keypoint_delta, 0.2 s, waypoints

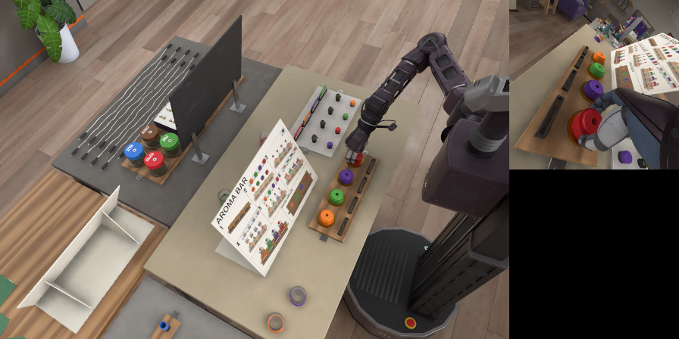R 283 1152 795, 3 100 0, -70 2 -72, 43, tips 13 13 105, 20 69 105, 6 69 105, -9 36 47, -19 35 43. Base. Camera 1201, -7 83 55, 100 8 0

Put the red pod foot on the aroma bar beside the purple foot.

R500510500490500489510500511t501518497i499492499m500490498r500500501l500500501 B500500500
